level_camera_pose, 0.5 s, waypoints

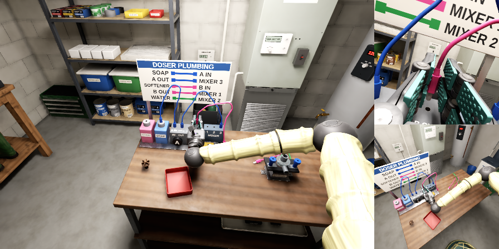R 51 572 733, 9 -7 99, 100 0 -9, 15. Camera 731, 0 63 78, 100 0 0
R513643433509493599600500491015

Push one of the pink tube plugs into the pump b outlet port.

R513645433509494599600500491000
